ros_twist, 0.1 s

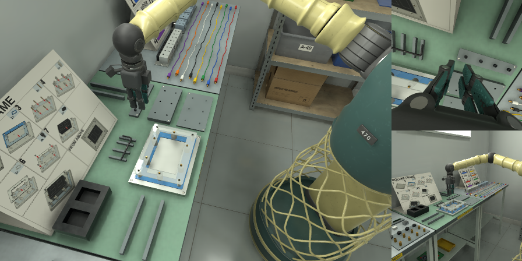R 774 -408 946, -1 1 -100, -54 -84 0, 21. Base. Camera 843 234 1568, -26 -57 -77, -94 34 6

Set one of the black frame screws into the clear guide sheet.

twist: {linear: {x: 0.070, y: -0.104, z: -0.069}, angular: {x: 0.00, y: 0.00, z: 0.00}}
gripper: {position: 0.021}
cmd_vel: {linear: {x: 0.000, y: 0.000}, angular: {z: 0.00}}
